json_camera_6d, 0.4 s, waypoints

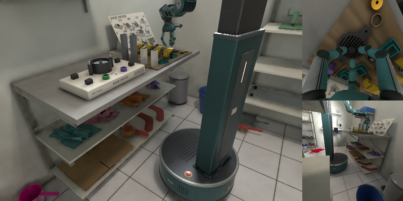R 139 -434 1402, 7 88 47, -39 46 -80, 36, tips 0 -26 153, 23 13 152, -23 13 152. Base. Camera 1199, -2 -86 -50
{"arm": {"position": [0.139, -0.434, 1.402], "rotation": [0.919, 0.121, -0.375, -0.387, 0.456, -0.801], "gripper": 0.036, "thumb": [0.000, -0.026, 0.153], "index": [0.023, 0.013, 0.152], "middle": [-0.023, 0.013, 0.152]}, "base": [0.000, 0.000, 0.000]}

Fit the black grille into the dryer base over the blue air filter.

{"arm": {"position": [0.137, -0.407, 1.419], "rotation": [0.916, 0.126, -0.381, -0.394, 0.461, -0.795], "gripper": 0.035, "thumb": [0.000, -0.026, 0.152], "index": [0.022, 0.013, 0.152], "middle": [-0.022, 0.013, 0.152]}, "base": [0.000, 0.000, 0.000]}
